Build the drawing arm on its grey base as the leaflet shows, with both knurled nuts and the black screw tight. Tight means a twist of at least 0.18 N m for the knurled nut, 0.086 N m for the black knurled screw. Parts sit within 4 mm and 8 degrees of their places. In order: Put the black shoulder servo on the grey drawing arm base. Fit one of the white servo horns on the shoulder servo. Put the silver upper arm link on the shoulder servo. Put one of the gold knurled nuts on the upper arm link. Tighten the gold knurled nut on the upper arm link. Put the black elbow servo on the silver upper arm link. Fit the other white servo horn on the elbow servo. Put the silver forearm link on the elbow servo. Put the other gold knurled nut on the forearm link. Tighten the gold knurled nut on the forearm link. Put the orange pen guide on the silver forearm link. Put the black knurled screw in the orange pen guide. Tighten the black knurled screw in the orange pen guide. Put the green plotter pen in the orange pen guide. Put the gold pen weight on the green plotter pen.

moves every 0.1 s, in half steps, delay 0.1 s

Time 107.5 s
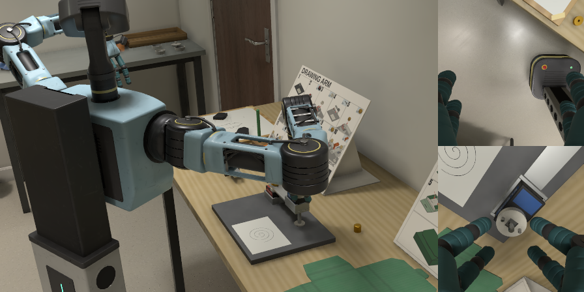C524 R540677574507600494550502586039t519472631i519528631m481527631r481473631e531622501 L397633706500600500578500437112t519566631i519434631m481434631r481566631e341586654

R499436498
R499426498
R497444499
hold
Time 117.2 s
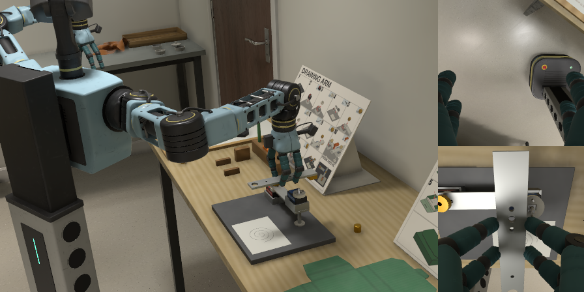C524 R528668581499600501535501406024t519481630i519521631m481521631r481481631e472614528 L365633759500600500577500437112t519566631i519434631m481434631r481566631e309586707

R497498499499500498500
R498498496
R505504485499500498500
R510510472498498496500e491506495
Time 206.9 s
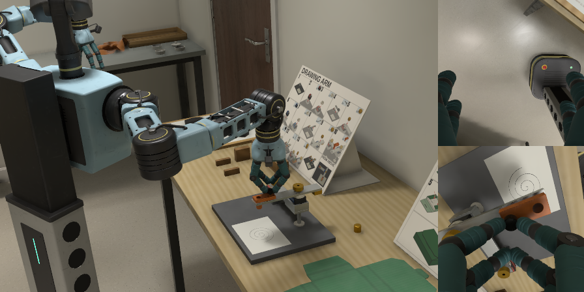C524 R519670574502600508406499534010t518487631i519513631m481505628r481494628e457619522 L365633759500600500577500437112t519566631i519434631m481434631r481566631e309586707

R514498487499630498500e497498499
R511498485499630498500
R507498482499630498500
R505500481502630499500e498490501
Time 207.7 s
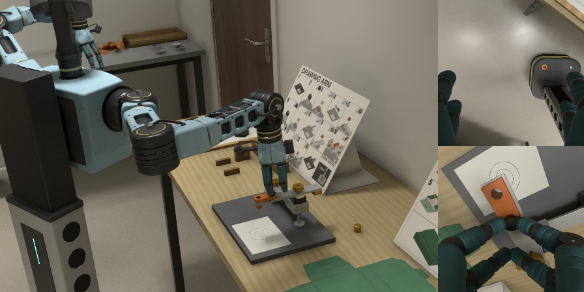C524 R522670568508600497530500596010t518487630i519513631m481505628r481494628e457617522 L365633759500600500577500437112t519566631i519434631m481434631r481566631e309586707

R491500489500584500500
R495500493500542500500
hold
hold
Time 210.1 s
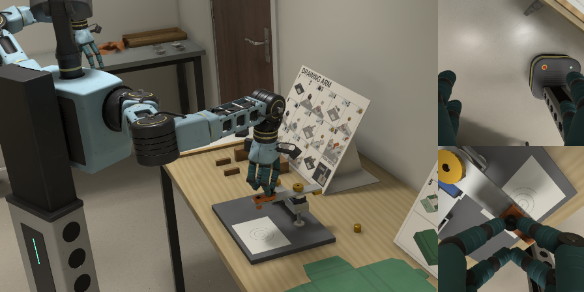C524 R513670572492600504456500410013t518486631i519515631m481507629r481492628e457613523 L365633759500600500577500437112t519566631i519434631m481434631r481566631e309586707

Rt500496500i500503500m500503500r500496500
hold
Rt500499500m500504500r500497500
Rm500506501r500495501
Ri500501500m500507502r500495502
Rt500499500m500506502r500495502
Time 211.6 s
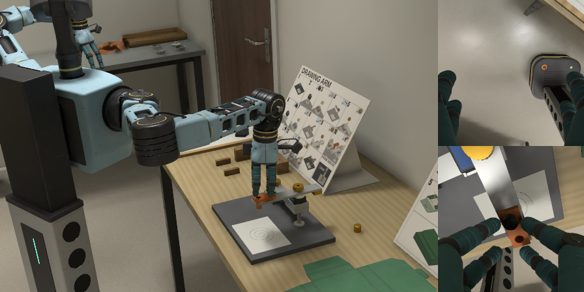C524 R513670568492600498522500403020t518482631i519518631m481518631r481482631e457614523 L365633759500600500577500437112t519566631i519434631m481434631r481566631e309586707

R509500481500362500500
R513500484500360500500
R516498487500360500500e500504500
R518498490500360500500e500504500
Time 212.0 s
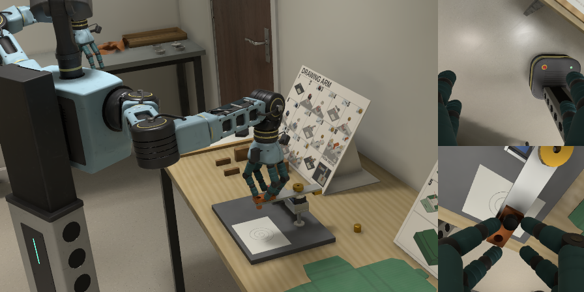C524 R515670565496600492589500454020t518482631i519518631m481518631r481482631e457615523 L365633759500600500577500437112t519566631i519434631m481434631r481566631e309586707

R520498496500360500500e499510498
R520500500500360500500e503506501
R519500505500360500500e499508498
R516500508500360500500e500504500
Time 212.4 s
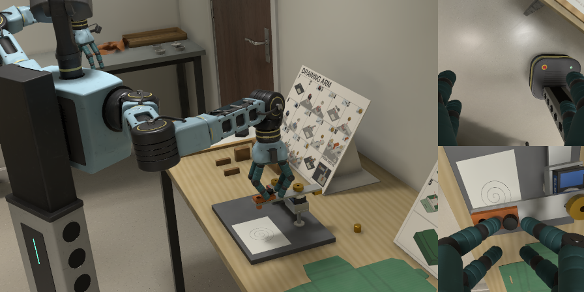C524 R520670566504600493588500548020t518482631i519518631m481518631r481482631e457616523 L365633759500600500577500437112t519566631i519434631m481434631r481566631e309586707

R514498512499360498500e497508499
R511498515499360498500e497508499
R507498517500362500500e500506500
R503500518500362500500e500506500
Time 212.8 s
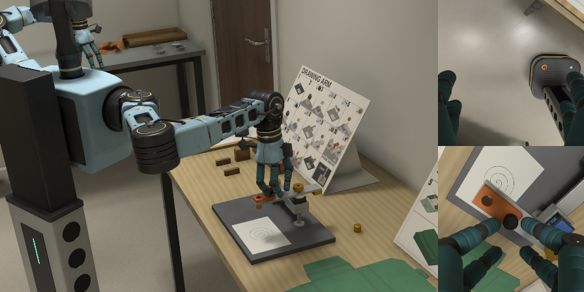C524 R522669569508600498520500598020t518482631i519518631m481518631r481482631e457617522 L365633759500600500577500437112t519566631i519434631m481434631r481566631e309586707

R500500520500360500500e499512498
R495500519500360500500e499512498
R491498519500360500500e502512499
R487498516500360500500e499508498
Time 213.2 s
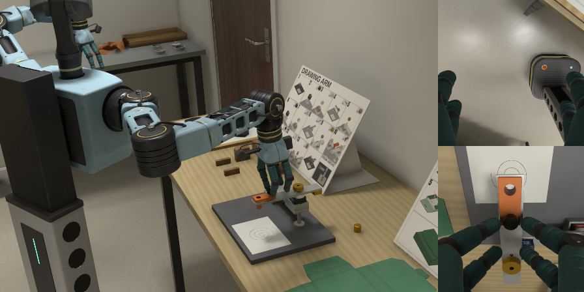C524 R521669572507600505438500578020t518482631i519518631m481518631r481482631e457619522 L365633759500600500577500437112t519566631i519434631m481434631r481566631e309586707

R484498513500360500500e499506498
R480500509500360500500e503508501
R478500505500362500500e499512498
R478500500500362500500e499512498
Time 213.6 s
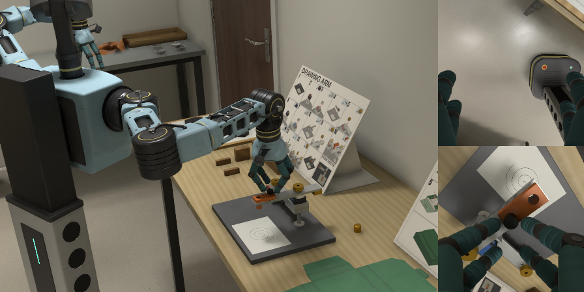C524 R518669574501600508401500514020t518482631i519518631m481518631r481482631e458621522 L365633759500600500577500437112t519566631i519434631m481434631r481566631e309586707

R481500495502368499500
R485500495500408500500
R492500497500454500500
hold
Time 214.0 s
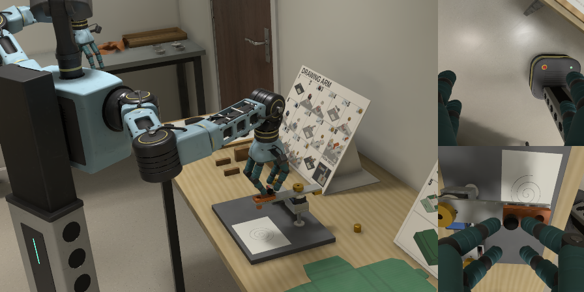C524 R515670574496600508411500454020t518482631i519518631m481518631r481482631e458621522 L365633759500600500577500437112t519566631i519434631m481434631r481566631e309586707

hold
R499500498
hold
hold
R499502498
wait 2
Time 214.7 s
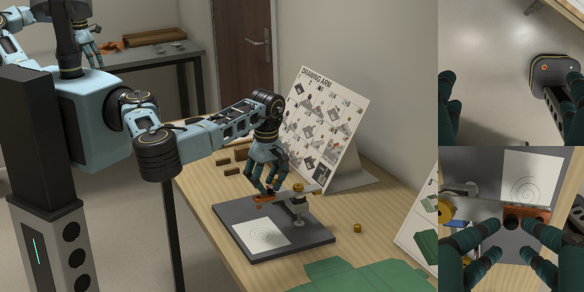C524 R515670574496600508411500453020t518482631i519518631m481518631r481482631e458621522 L365633759500600500577500437112t519566631i519434631m481434631r481566631e309586707

R499500498
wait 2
Rt500504500i500495500m500495500r500505500
hold
Rt500504500i500495500
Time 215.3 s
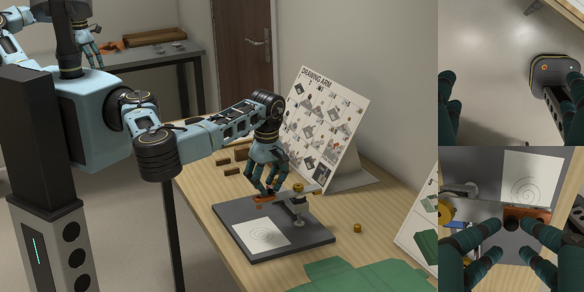C524 R515670573496600508411500454014t518485631i519515631m481514631r481486631e458621522 L365633759500600500577500437112t519566631i519434631m481434631r481566631e309586707

Rt500504500i500499500m500496500r500505500
Rt500502499i500496498m500497499r500503499
Rt500506497i500488495m500491496r500509496
Rt500510496i500481492m500485493r500515493
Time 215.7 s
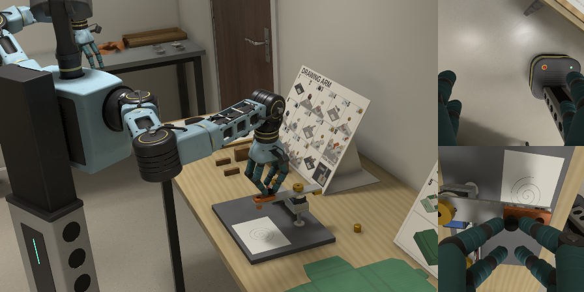C524 R516670573496600508411500454012t518486631i519514631m481510630r481490630e458621522 L365633759500600500577500437112t519566631i519434631m481434631r481566631e309586707

Rt500511495i500480491m500485492r500515492
R499498498t500512495m500488494r500512494
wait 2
R505500502500544500500
R512500502500590500500e500500500
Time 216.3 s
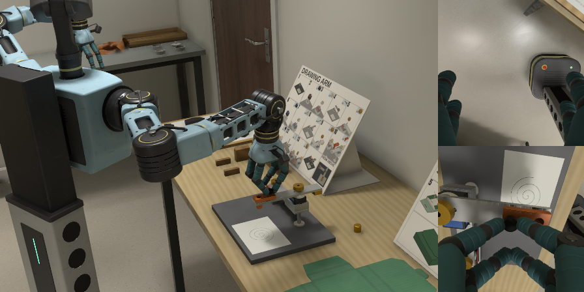C524 R516670574496600508409500459010t518487630i519513631m481506628r481494628e458621522 L365633759500600500577500437112t519566631i519434631m481434631r481566631e309586707

R516500502500620500500
R519498499500628500500
R517498495500630500500e497492499
R516498491500630500500e497496499
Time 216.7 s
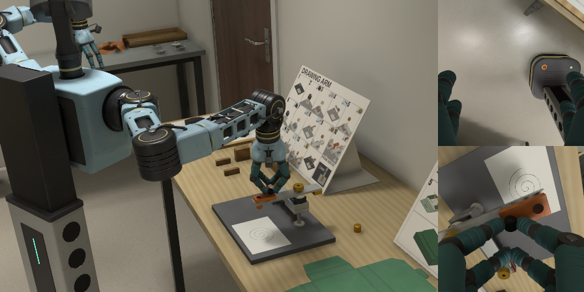C524 R519670574502600508403500525010t518487630i519513631m481506628r481494628e458620522 L365633759500600500577500437112t519566631i519434631m481434631r481566631e309586707

R514500487499630498500e495494498
R511500485499630498500e495492498
R507500482500630500500e495490498
R505500481502628499500e498488501
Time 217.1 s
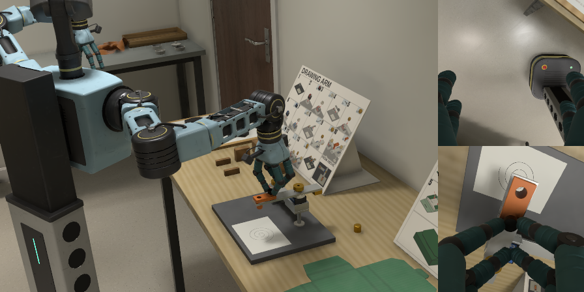C524 R522670571508600504451500587010t518487630i519513631m481506628r481494628e457619522 L365633759500600500577500437112t519566631i519434631m481434631r481566631e309586707

R502500480500628500500e500492500
R498498479500630500500e500494500
R494498481500630500500e500492500
R490498482500622500500e497492499
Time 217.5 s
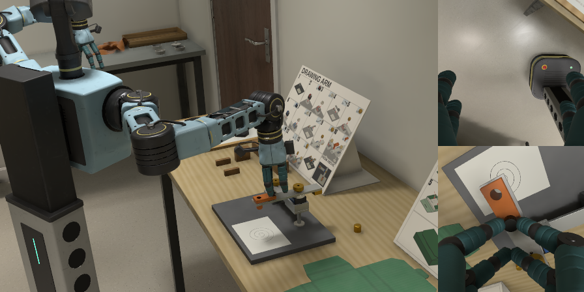C524 R522670568508600497539500592010t518487630i519513631m481506628r481494628e457617522 L365633759500600500577500437112t519566631i519434631m481434631r481566631e309586707

R491500489500584500500
R493500494500542500500
hold
hold
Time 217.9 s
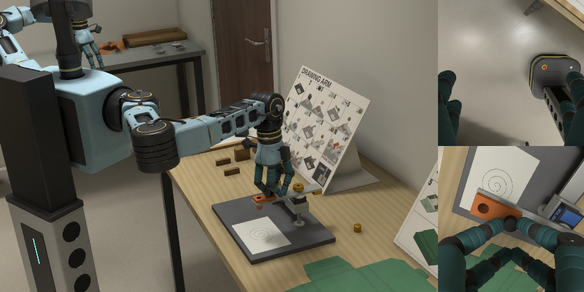C524 R521670566506600494570500572010t518487630i519513631m481506628r481494628e457616522 L365633759500600500577500437112t519566631i519434631m481434631r481566631e309586707

hold
R494498496500544500500
R488498492500588500500
R483498490500620500500e503498501
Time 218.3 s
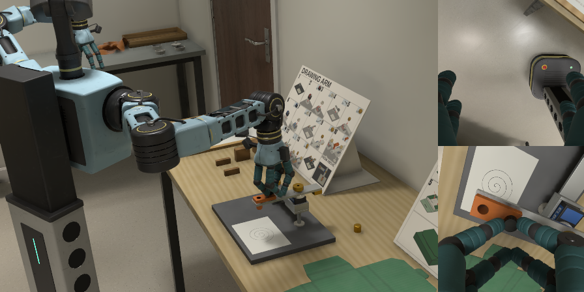C524 R520670566505600493579500561010t518487630i519513631m481506628r481494628e457616523 L365633759500600500577500437112t519566631i519434631m481434631r481566631e309586707

R482498493500626500500e503498501
R480500498500628500500e503498501
R479500502500628500500e503496501
R480500504500628500500e500498500
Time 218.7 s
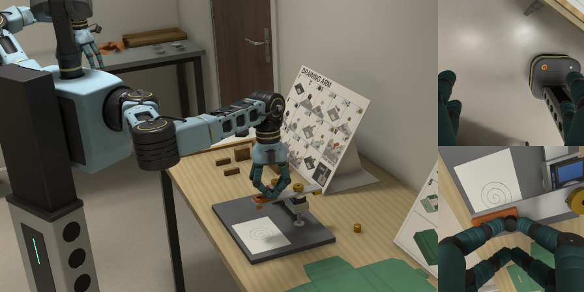C524 R517670565498600491597500478010t518487630i519513631m481506628r481494628e457615523 L365633759500600500577500437112t519566631i519434631m481434631r481566631e309586707

R482498508500628500500e500498500
R485498511500628500500e500498500
R487498514500628500500e500498500
R490500517500628500500e500496500
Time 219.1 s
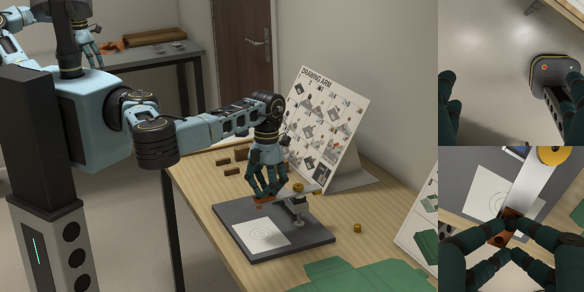C524 R514670567492600495552500415010t518487630i519513631m481506628r481494628e458615523 L365633759500600500577500437112t519566631i519434631m481434631r481566631e309586707

R494500518500628500500e500496500
R499500518500628500500e497494499
R501498517500622500500e501494502
R503500512500588500500e497496499
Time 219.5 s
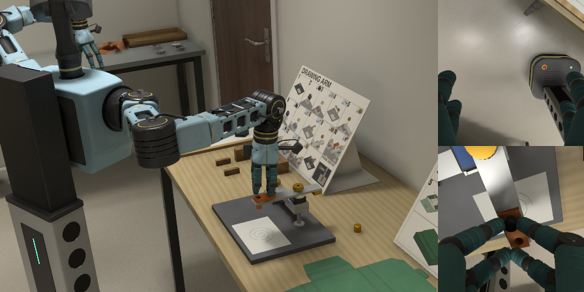C524 R513670571491600502476500403010t518487630i519513631m481506628r481494628e458614523 L365633759500600500577500437112t519566631i519434631m481434631r481566631e309586707

R502500504500548500500t500509497i500485494m500491496r500508496
R500500500500518500500t500503499i500495498m500497499r500503499
Rt500499500i500501500m500501500r500499500
Rt500497500i500503500m500503500r500497500
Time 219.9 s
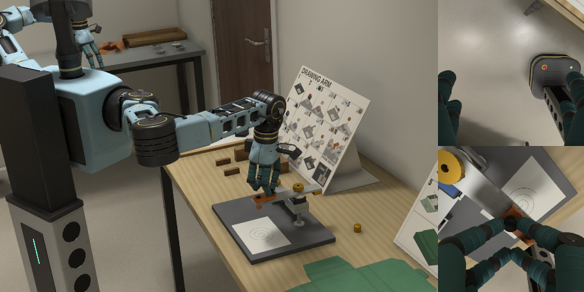C524 R513670571492600504456499410011t518486630i519514631m481506628r481494628e458614523 L365633759500600500577500437112t519566631i519434631m481434631r481566631e309586707

Ri500503500r500497500
hold
Rm500504501r500496501
Ri500501500m500506501r500494501
Rt500499500i500501500m500507502r500493502
Rm500506502
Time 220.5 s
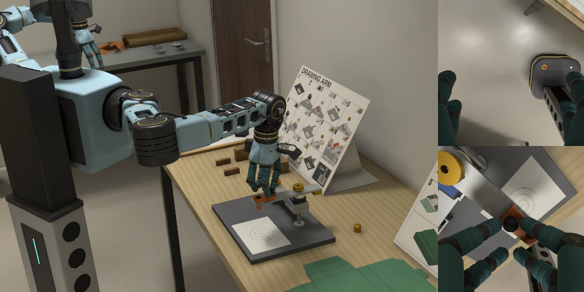C524 R514670571492600504456499410018t518483630i519517631m481513629r481486629e458614523 L365633759500600500577500437112t519566631i519434631m481434631r481566631e309586707

Rr500496501
Rt501499501m500503501
Rr500498501
hold
R499498498502492499500
R497498493502452499500
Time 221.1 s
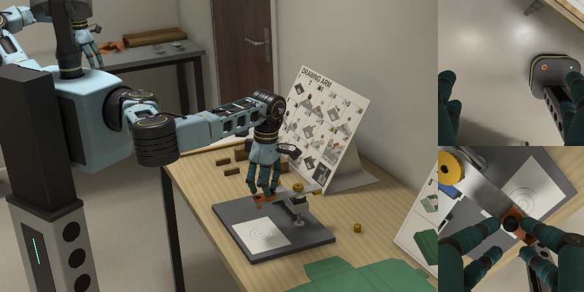C524 R514670571492600504457500410020t519482631i519518631m481517631r481482631e458614523 L365633759500600500577500437112t519566631i519434631m481434631r481566631e309586707

R496498484500406500500
R496498480500376500500e499506498
R500498480500364500500e502508499
R505498481500362500500e502510499
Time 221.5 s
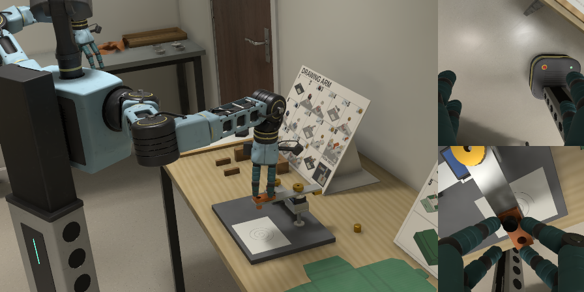C524 R513670569491600499511500401020t519482631i519518631m481518631r481482631e458614523 L365633759500600500577500437112t519566631i519434631m481434631r481566631e309586707

R507498482500360500500e503504501
R511500485500360500500e503506501
R514500487500360500500e500504500
R518500492500360500500e499506498
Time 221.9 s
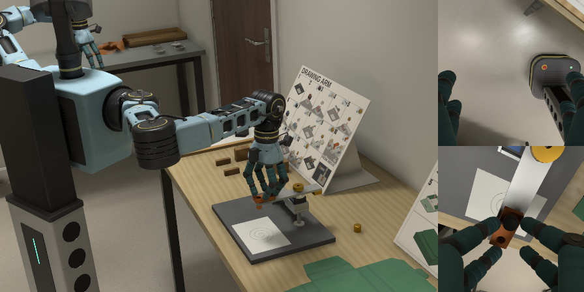C524 R515670566496600492589500454020t519482631i519518631m481518631r481482631e458615523 L365633759500600500577500437112t519566631i519434631m481434631r481566631e309586707

R518498497500360500500e497506497
R518498501500360500500e497508497
R517500504499362498500
R516500506500362500500
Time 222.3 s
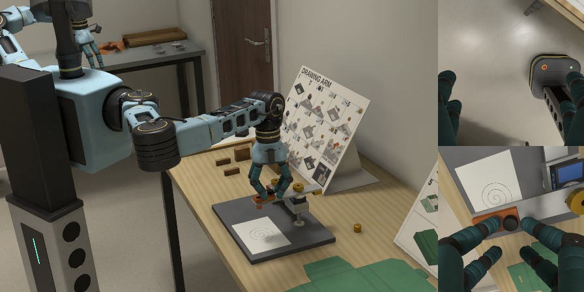C524 R519670565502600492596500528020t519482631i519518631m481518631r481482631e457616522 L365633759500600500577500437112t519566631i519434631m481434631r481566631e309586707

R515500511500360500500e500506500
R513498514500360500500e497512497
R507498517500360500500e500510500
R503498518500360500500e500508500
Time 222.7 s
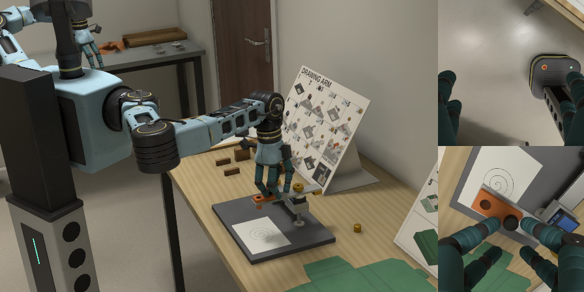C524 R522670568508600497530500595020t519482631i519518631m481518631r481482631e457618522 L365633759500600500577500437112t519566631i519434631m481434631r481566631e309586707

R499500518500360500500e500508500
R495498519502362499500e500510500
R490498517502362499500e497508499
R487500514500360500500e499512498
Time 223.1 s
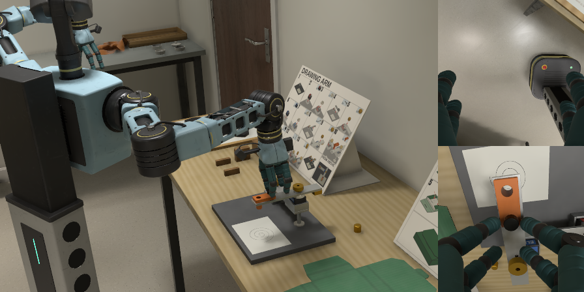C524 R521670572507600505447500585020t519482631i519518631m481518631r481482631e457619522 L365633759500600500577500437112t519566631i519434631m481434631r481566631e309586707

R483500511500360500500
R482500510500360500500
R480498504500360500500e499506498
R478500500500360500500e502512499
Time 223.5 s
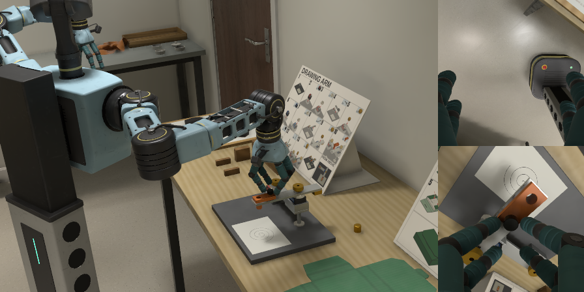C524 R518670574501600508401500514020t519482631i519518631m481518631r481482631e457620522 L365633759500600500577500437112t519566631i519434631m481434631r481566631e309586707

R481500497502370499500
R488500497500410500500
R492500497500454500500
R497500497
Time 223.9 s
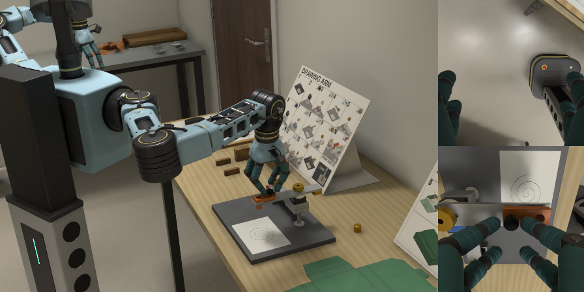C524 R516670573496600508411500455020t519482631i519518631m481518631r481482631e458621522 L365633759500600500577500437112t519566631i519434631m481434631r481566631e309586707

hold
hold
Rt500506500i500495500m500495500r500505500
hold
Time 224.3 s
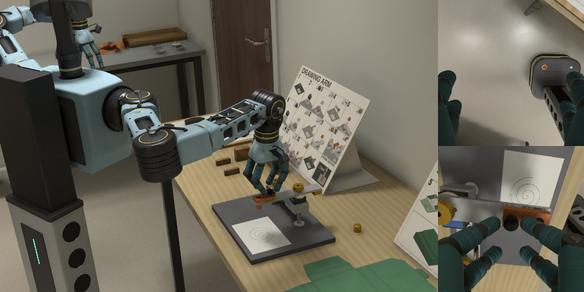C524 R515670573496600508412500453018t519483631i519517631m481517631r481483631e458621522 L365633759500600500577500437112t519566631i519434631m481434631r481566631e309586707

Rt500506500r500505500
Rt500502500i500499500m500499500r500501500
Rt500506497i500491497m500493497r500507497
Rt500510495i500484493m500487494r500514494
Rt500512494i500481491m500484492r500516492
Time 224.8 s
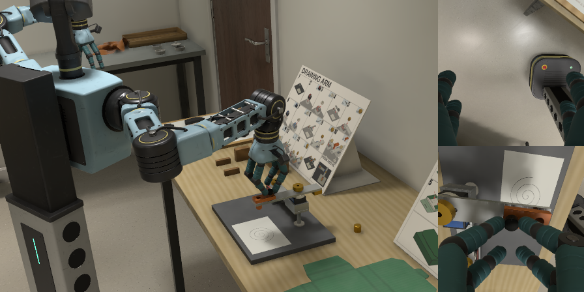C524 R516670573496600508411500454011t519487631i519514631m481508629r481492629e458621522 L365633759500600500577500437112t519566631i519434631m481434631r481566631e309586707

Ri500481491m500488494r500512494
Rt500513495i500480491m500489495r500511495
Rr500511495
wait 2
R504498500500546500500
R512500502500590500500
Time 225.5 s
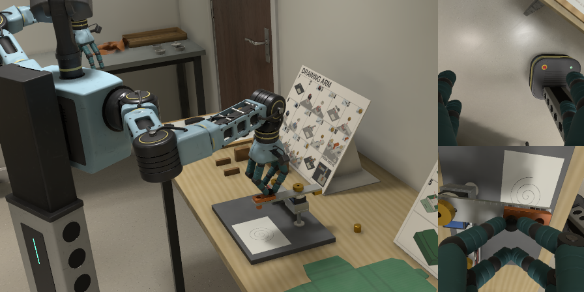C524 R516670573496600508411500455010t519488631i519514631m481506628r481494628e458621522 L365633759500600500577500437112t519566631i519434631m481434631r481566631e309586707

R516500502500620500500t499511496i500483493m500492497r500508496e497494499
R517498499500628500500t499512495i500481492m500490496r500510495e497496499
R517498495500630500500e497496499
R516500491500630500500e497496499
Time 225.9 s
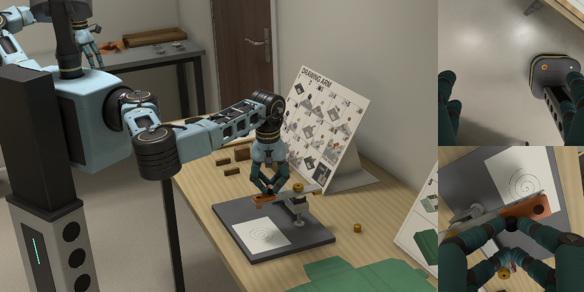C524 R519670573502600508406499535010t518488631i519514631m481506628r481494628e457620522 L365633759500600500577500437112t519566631i519434631m481434631r481566631e309586707

R514500487499630498500e495494498
R511500485499630498500e495492498
R510500483499630498500e497492499
R506500482502628499500e501492502
